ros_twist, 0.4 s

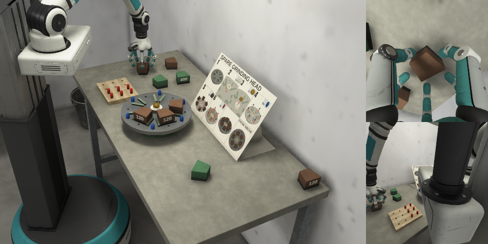R 338 510 57, 0 0 -100, -13 99 0, 80, tips 0 -48 146, 45 -14 147, 28 39 146, -28 38 147, -46 -15 147. Base. Camera 629 -1442 1082, -3 81 -58, 100 5 2

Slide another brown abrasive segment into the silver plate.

twist: {linear: {x: 0.001, y: 0.001, z: -0.047}, angular: {x: 0.01, y: -0.01, z: -0.03}}
gripper: {position: 0.080}
thumb: {thumb_x: 0.000, thumb_y: 0.000, thumb_z: 0.000}
index: {index_x: 0.000, index_y: 0.000, index_z: 0.000}
middle: {middle_x: 0.000, middle_y: 0.000, middle_z: 0.000}
ring: {ring_x: 0.000, ring_y: 0.000, ring_z: 0.000}
little: {little_x: 0.000, little_y: 0.000, little_z: 0.000}
cmd_vel: {linear: {x: 0.000, y: 0.000}, angular: {z: 0.000}}
